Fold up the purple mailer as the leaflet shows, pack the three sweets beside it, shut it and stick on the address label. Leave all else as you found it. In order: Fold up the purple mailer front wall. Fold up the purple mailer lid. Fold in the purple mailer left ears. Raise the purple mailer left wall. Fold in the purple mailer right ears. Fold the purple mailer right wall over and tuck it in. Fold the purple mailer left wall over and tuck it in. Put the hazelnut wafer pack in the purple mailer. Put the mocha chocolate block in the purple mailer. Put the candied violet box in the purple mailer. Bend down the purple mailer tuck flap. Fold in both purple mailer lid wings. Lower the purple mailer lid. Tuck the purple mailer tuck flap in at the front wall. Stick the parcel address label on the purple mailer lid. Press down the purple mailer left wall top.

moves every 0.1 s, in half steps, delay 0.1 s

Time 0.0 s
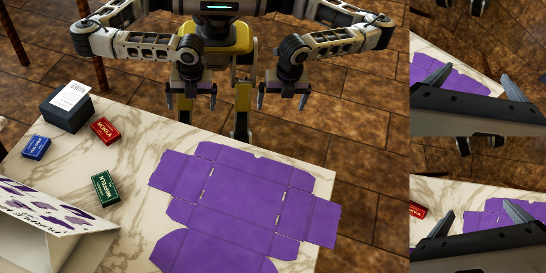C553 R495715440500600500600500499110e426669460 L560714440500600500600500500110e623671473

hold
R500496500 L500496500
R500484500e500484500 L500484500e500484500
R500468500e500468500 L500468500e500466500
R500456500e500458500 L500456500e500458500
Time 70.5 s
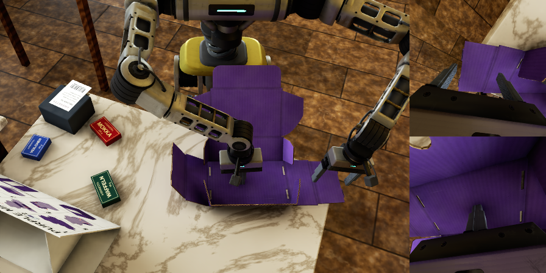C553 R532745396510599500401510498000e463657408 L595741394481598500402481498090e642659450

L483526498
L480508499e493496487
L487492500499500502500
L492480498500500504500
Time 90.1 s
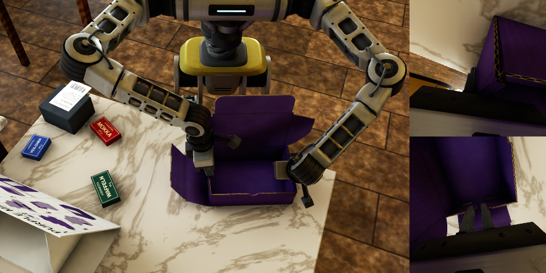C553 R509729395517598500503500400016e436646414 L564741404498585553400500496010e611661419

L507536504
hold
hold
hold
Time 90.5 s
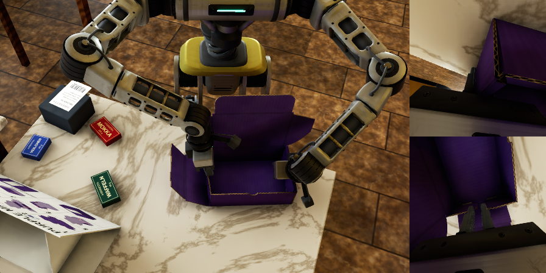C553 R508729395517598500503500400016e436646414 L564742403498587550400500496010e612661419

hold
hold
R501504494
R502502492500500500505 L507530508
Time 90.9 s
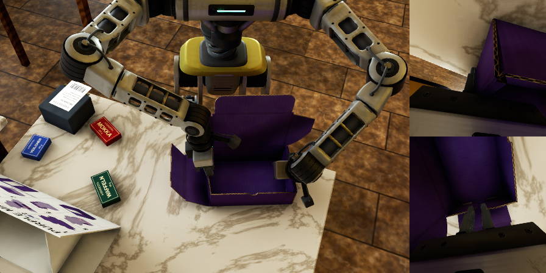C553 R508729395517598500503500400016e436646414 L564742403498587550400500496009e612661419

R500478491 L505522507
R497450494500502500514 L503512506
R488432498504516502500
R478428499505534503500
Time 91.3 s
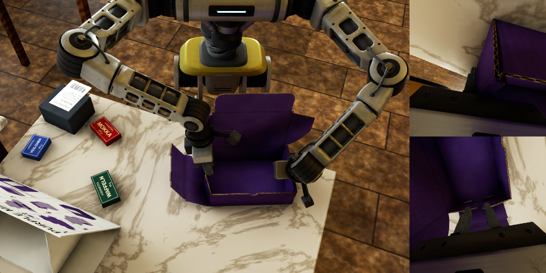C553 R508724395517598500502500400031e435644415 L564742403498587550400500496009e612661419

R473440499510550503500 L503512506
R471456498512562504500e482464517
R464470499512566504500
R458482503512566502500
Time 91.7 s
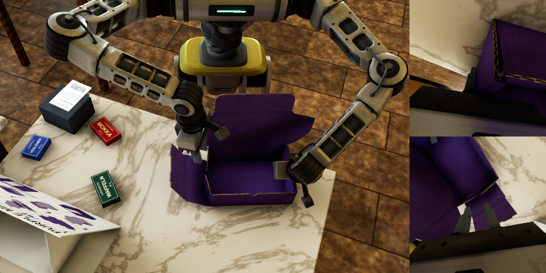C553 R501709395515599500461506408031e429636419 L564742403498586551400500496009e612661419

R449494507514566503500
R443500506515566501500
R440504507513566500500
R437506507513566500500
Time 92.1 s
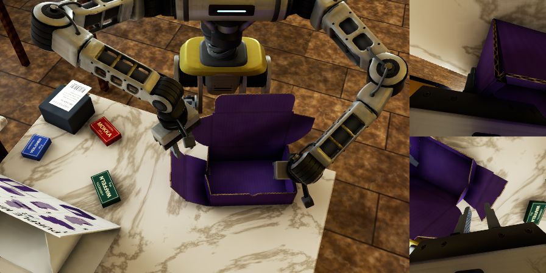C553 R490708396515599503421514440031e421634425 L564742403498586551400500496009e612661419

R436510509515566501500e456504540
R441520509516562499497e461506538
R450548510513550498500
R459576510512534495494
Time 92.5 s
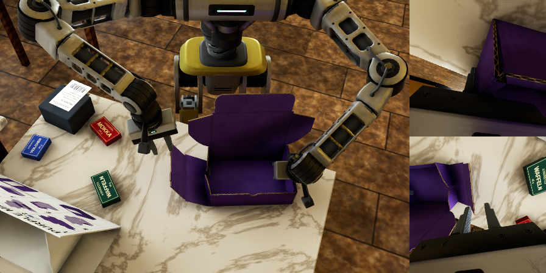C553 R476711399518598506403518485028e411635434 L564742403498586550400500496009e612661419

R473590508511518492500
R486588506508506493500
R494558503
R497526501501500498500
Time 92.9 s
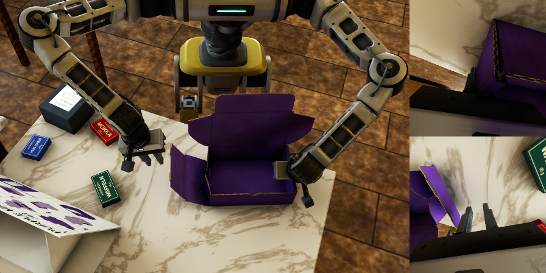C553 R471728401523597510403523499025e407644436 L564742403498586550400500496009e612661419

R499508497
hold
hold
hold
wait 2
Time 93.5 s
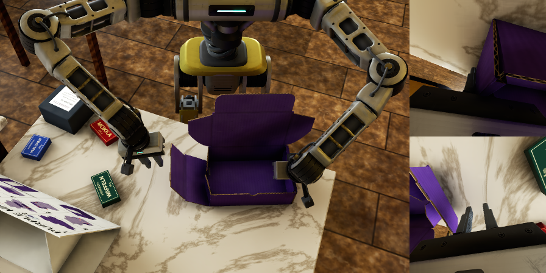C553 R470731401524597511403524499025e407646436 L564742403498586550400500496009e612661419

R502502496
hold
L502512508
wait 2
R513500500503502486508
R528500499505504469516
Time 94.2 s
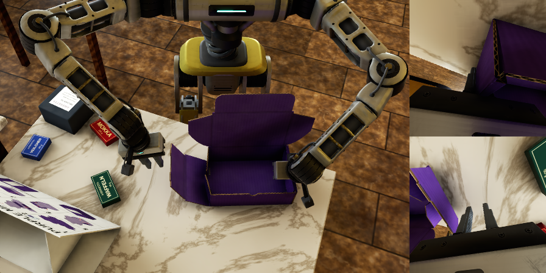C553 R471731401524597511403524499025e408646435 L564742403498586550400500496009e612661419

R532502499505504462500
R532502499505504462507
R532500499505506462500
R535502498506506463506
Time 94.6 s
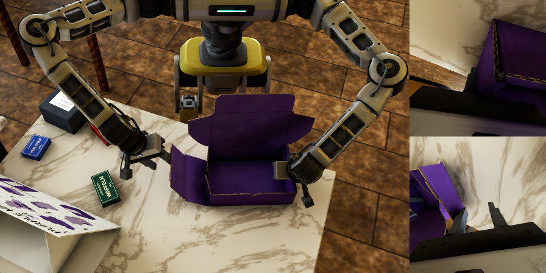C553 R476731401545588513411545502048e405652439 L564742403498586550400500496009e612661419

R540506501505506464500
R545508501505506464500
R552502500509504471500
R556494500509502480497e518518478
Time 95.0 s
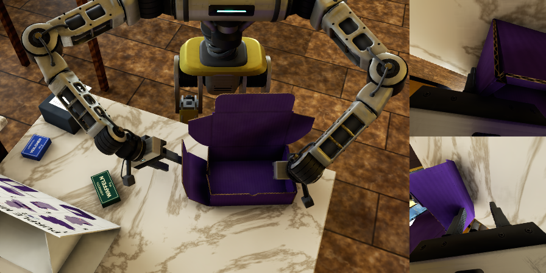C553 R484732401568572514427568508054e404660441 L564742403498586550400500496009e612661419

R556484500511502492500
R552480500513500505495
R546478499515496515500
R541478499515494524500
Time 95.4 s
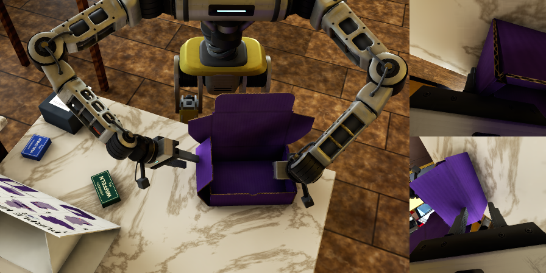C553 R497728402577562518436575516046e408661435 L564742403498586550400500496009e612661419

R535484498514492530500
R530492500513488534500
R525498500513486534500
R525500500512486533497
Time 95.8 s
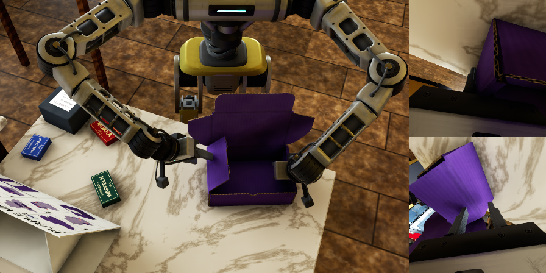C553 R505725402560574530420558518046e419653424 L564742403498586551400500496009e612661419

R528506499512486533500
R529512502512486533496
R524518501513484532500
R515522501513482532500
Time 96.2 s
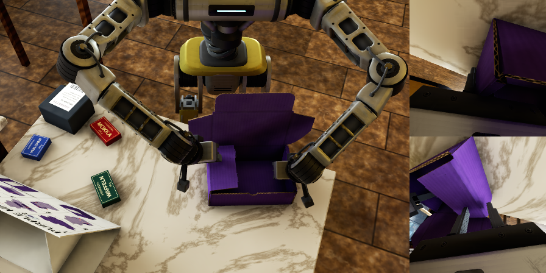C553 R510725402537583542407534513041e436648414 L564742403498586550400500496009e612661419

R507526499510482532500
R503530499508482532487
R497538501508484527500
R497542501507488517490
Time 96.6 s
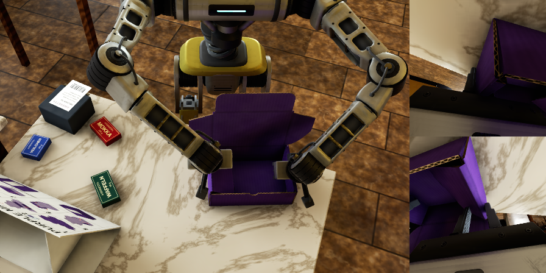C553 R511729402508585552400509502031e454649409 L565742403499586550400500496010e612661419

R490544502502494508490
R490542502500498500490
R490532502501500498490
R491534500500500500491
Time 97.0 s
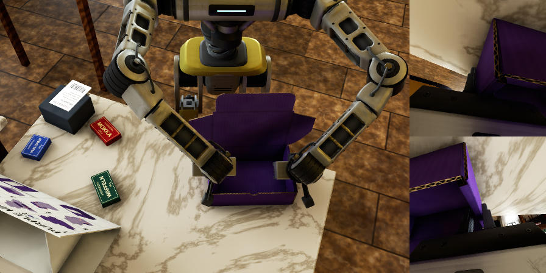C553 R510735402498584554400500496019e460653408 L565742403499586550400500496009e612661419

R488538501
R488542501
R487548500
R486556501
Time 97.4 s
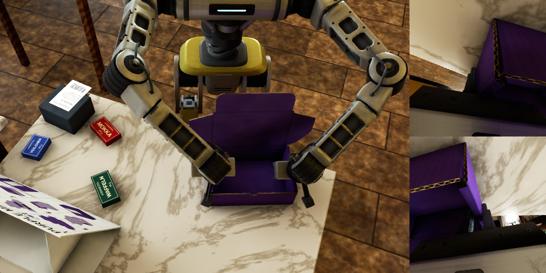C553 R510735402499583555400502496019e460653408 L565742403498586550400500496009e611661419

R486560501
R483560502
R481562501
R478562502
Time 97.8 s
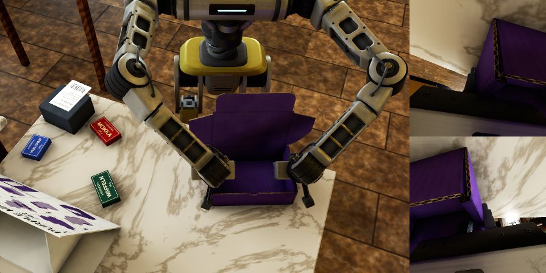C553 R510738402500583555400502496021e460656408 L565742403498586550400500496009e612661419

hold
hold
R484540505
hold
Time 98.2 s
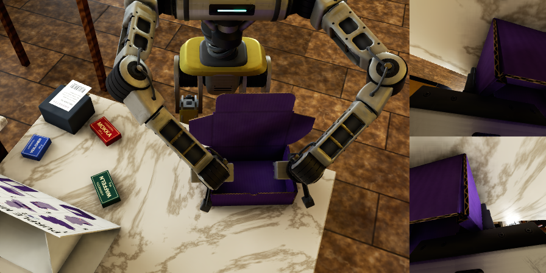C553 R509741401499584554400502496017e461657408 L565742403498586551400500496009e612661419

hold
R486528506
R487516507e503498499
R490504506
R492494507
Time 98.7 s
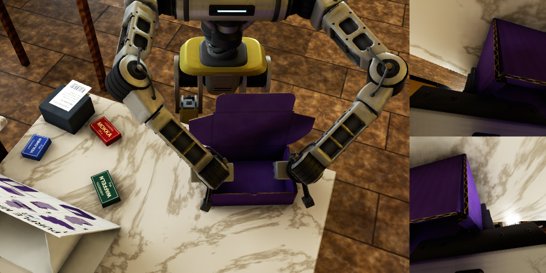C553 R509741401499585553400501496015e461656408 L565742403498586551400500496009e612661419

R494492506
R495496504504500502496
R496500503
R496504503
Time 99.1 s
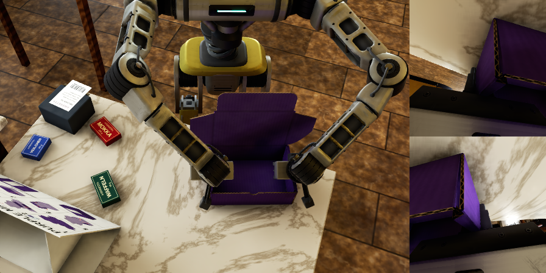C553 R508740402498585553400499496010e461654408 L565742403498586551400500497009e612661419

R496510503
R496516503
R495522502
R495526502503498499497
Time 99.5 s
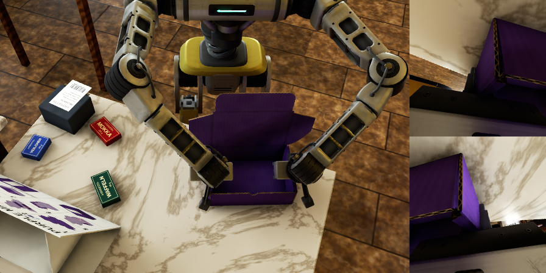C553 R508741402498585553400500497010e461655408 L565742403498586551400500497009e612661419

R492532502504498500506
R492538502
R491536504
hold
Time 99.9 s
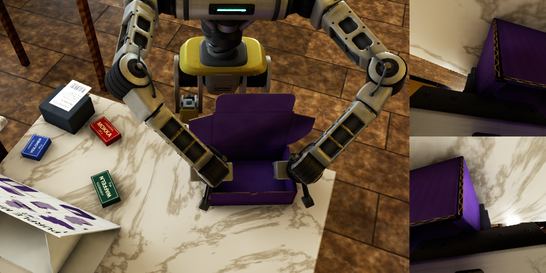C553 R508742401498586551400500496010e461656408 L565742403498586551400500497009e611661419

hold
hold
hold
R494516506512500499511 L499500506512498499515
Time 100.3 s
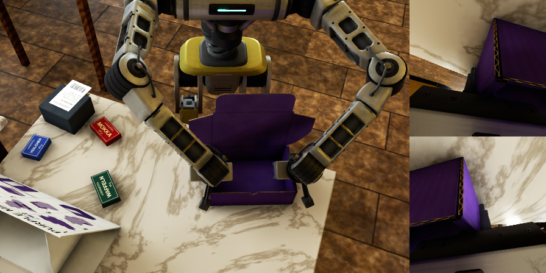C553 R508742401498586550400500496010e461655408 L565742403498586551400500497009e611661419

R496500507512500499516 L497486505512498499517
R499484506 L498472504
R500470504 L499460502
R501448503 L500448500
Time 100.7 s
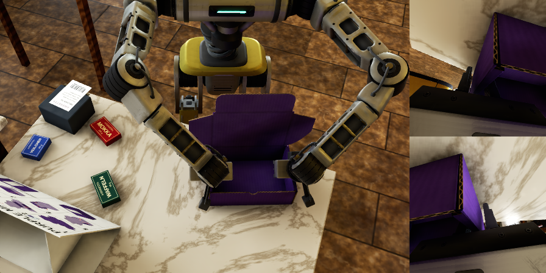C553 R508740401498585553400500496026e460655408 L564738404498584554400500496026e612660419

R501432503503500499505 L500438500500500500504
R500428500 L500436500
R499436502 L499444502
R499458502502500501500 L500466500
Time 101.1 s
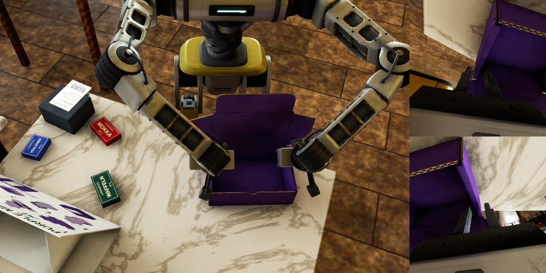C553 R508725402498584554400500496031e457647408 L564725404498584554400500496030e615654420

R500482500 L500486500
R500496500 L500496500
hold
R500500500
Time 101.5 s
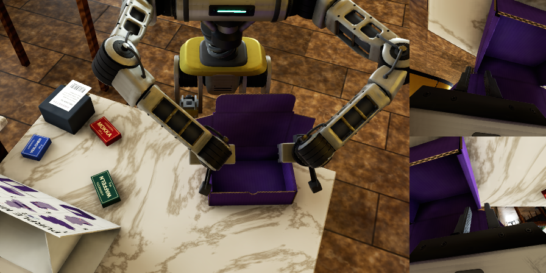C553 R508721402498584554400500496031e456643409 L564721404498584554400500496030e615651420

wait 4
R499502502 L499502502
hold
hold
hold
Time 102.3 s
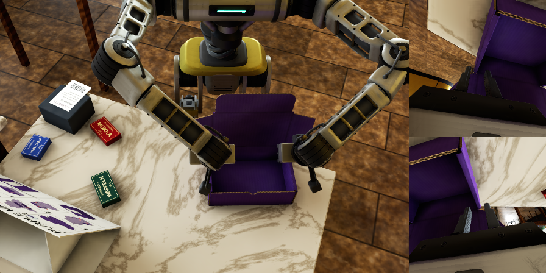C553 R508721402498584554400500496031e456643409 L564721404498584554400500496030e615651420

R459494492490492497525 L532480499474500507500e553470537
R418486484478484495540 L564458498448498513500e604452582
R406482486476482494540 L578444503442498515500e612456609
R406486484478482495514 L578442503448500513500e597476620
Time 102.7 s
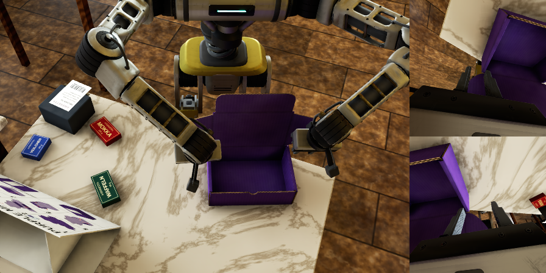C553 R497719400496589545401502489071e448639411 L573715404492594532400493496030e627646429

R404494481480484494500 L576444497446498512500
R405496483482484495500e417498542 L569448498446498512500
R404500485484486496500 L543468500467500507500
R405506483484488496500e425510548 L513490500489500503500
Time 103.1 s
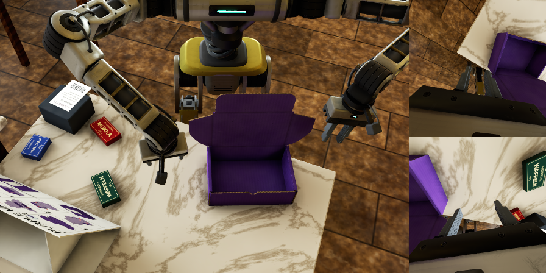C553 R476717396496595531403503476074e429635419 L589703404484598493401483500030e646644458

R404512481481486497500e427520552 L499500497
R406514482481486497500
R409518483480486494500e438528558
R410522482480484496500e439534563
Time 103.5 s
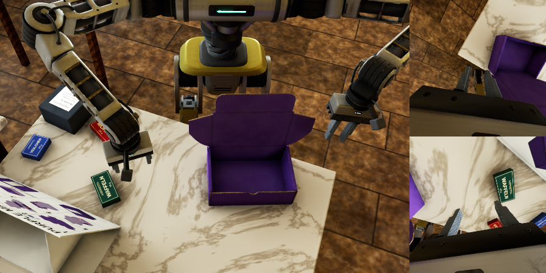C553 R455720392497599517406503466074e413638431 L589703404483598491402483500030e647645462

R412526483480484496500e449530561
R422524486480484496500e462518555
R450516492486490497500e476512537
R480506496494496499500
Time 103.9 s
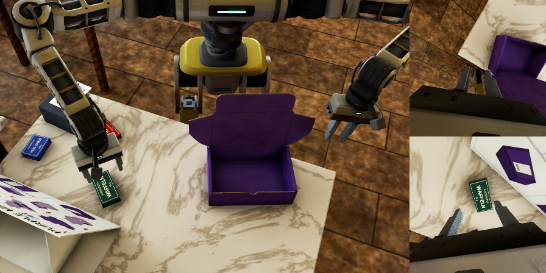C553 R437725389499600502411500455074e402644444 L589703404483598491401483500030e647646462

R495502497
R498502499
R500500500500500500500
hold
hold
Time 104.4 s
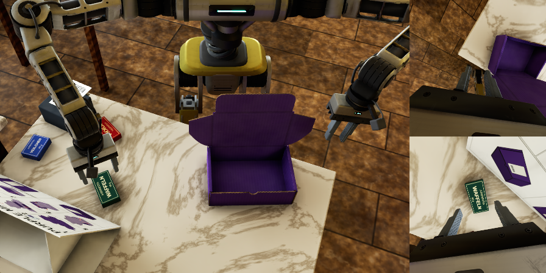C553 R435726388500600500411500454074e400645446 L589703404483598491401483500030e647645462

hold
hold
L501498498
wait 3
R502532501
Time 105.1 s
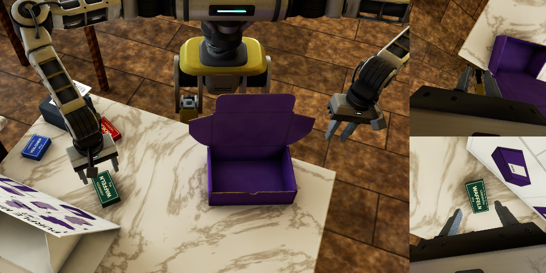C553 R435725388500600500411500454074e400645446 L589703404483598491401483500030e647645462

R501564503
R499572502
R500564500e504530488
R501548503
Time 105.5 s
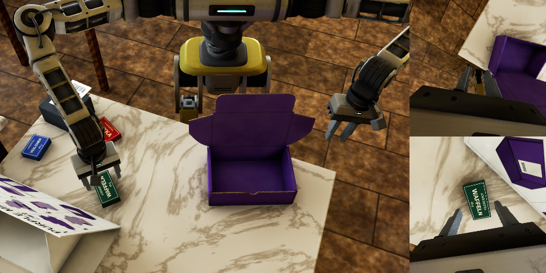C553 R435734388500600501411500454074e402649443 L589703404483598491401483500030e647645462

R499534502
R500516500
hold
R500500500
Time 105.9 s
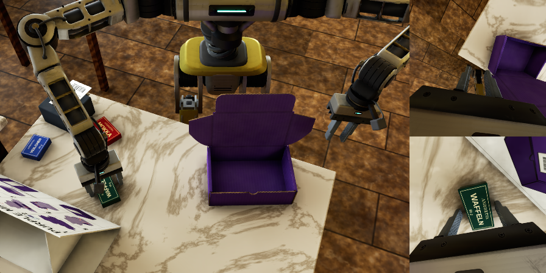C553 R435744389500600500411500454074e403653441 L589703404483598491401483500030e647645462

R500500500500500500497
hold
hold
R500500500500500500497
hold
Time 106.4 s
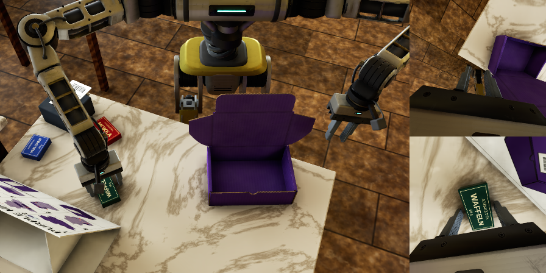C553 R435744389500600500411500454071e403653441 L589703404483598491401483500030e647645462

R500500500500500500497
hold
R500500500500500500497
hold
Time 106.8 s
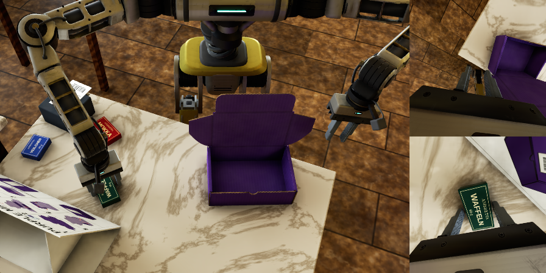C553 R435744389500600500411500454065e403653441 L589703404483598491401483500030e647645462

R500500500500500500497
hold
R500500500500500500497
hold
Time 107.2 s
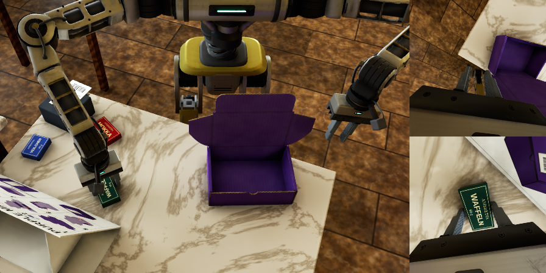C553 R435744389500600500411500454059e403653441 L589703404483598491401483500030e647645462

R500500500500500500497
hold
R500500500500500500497
hold
R500500500500500500497
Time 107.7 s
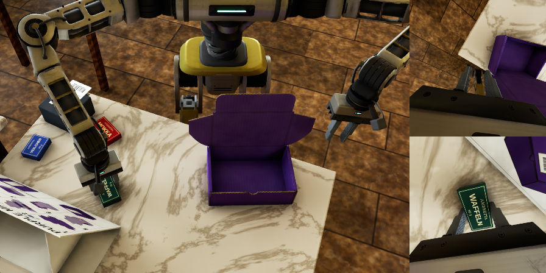C553 R435744389500600500411500454051e403653441 L589703404483598491401483500030e647645462

hold
R500500500500500500497
R500496500
R500480500
R501460498
R501440498
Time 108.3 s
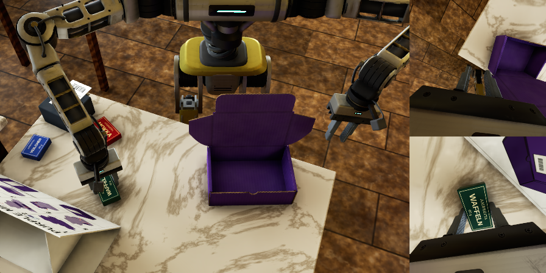C553 R435742389500600500411500454050e402652442 L589703404483598491401483500030e647645462

R500432500
R499450502
R500476500
R500494500500500500500
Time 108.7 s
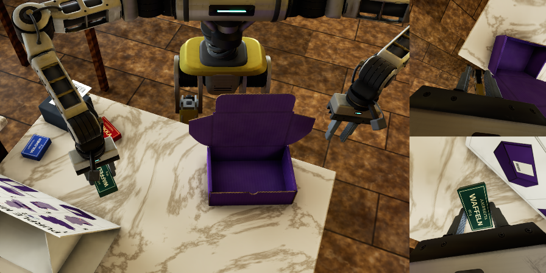C553 R435729389500600500411500454050e400648446 L589703404483598491401483500030e647645462

hold
R500500500
hold
R503494499
R515462497500494500500
R534432491500486500500
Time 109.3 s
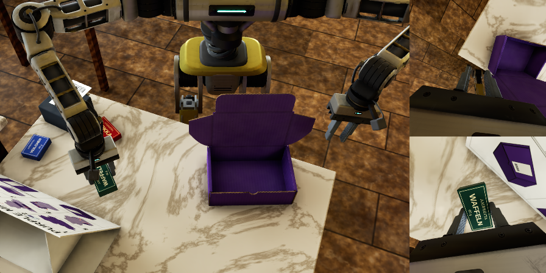C553 R436729389500600500411500454050e400648446 L589703404483598491401483500030e647645462

R565442485500472500500
R590472480500462500500e539478444
R602488479500460500500e547482437
R604490483500462500500e555490434
